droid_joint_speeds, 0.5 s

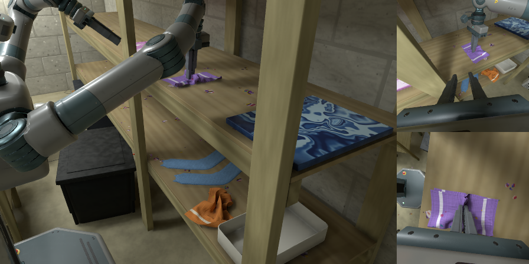R joints 115 10 -95 56 -64 97 -40, 708 -31 495, 1 14 -99, 100 -5 0, 4. L joints 147 52 -95 130 100 -71 -118, 490 156 628, 70 -31 -64, -40 -92 0, 36. Torso joints 469. Base. Camera 66 -1037 878, 49 73 -47, 83 -56 0

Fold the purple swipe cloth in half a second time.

[0.19, 0.15, 0.00, 0.45, -0.23, -0.28, 0.23, 0.95, 0.00, 0.00, 0.00, 0.00, 0.00, 0.00, 0.00, 0.72, 0.000, 0.000, 0.000, 0.000]
